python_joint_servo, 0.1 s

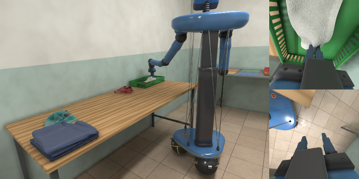R joints -7 -8 123 1 -107 -82, 402 -170 91, 15 4 -99, 99 -1 15, 50. L joints 32 38 57 9 -90 114, 597 500 78, 15 -9 -98, 55 83 1, 11. Torso joints 709. Base. Camera -1683 546 505, 96 9 -26, 8 -100 -5
right.servo_j([-0.126, -0.136, 2.151, 0.020, -1.861, -1.432])
right.gripper.move(0.050)
left.servo_j([0.563, 0.661, 0.991, 0.161, -1.573, 1.998])
left.gripper.move(0.011)
torso.move(0.709)
base.move(0.000, 0.000, 0.000)

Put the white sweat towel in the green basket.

left.servo_j([0.588, 0.652, 1.034, 0.205, -1.599, 1.974])
left.gripper.move(0.006)
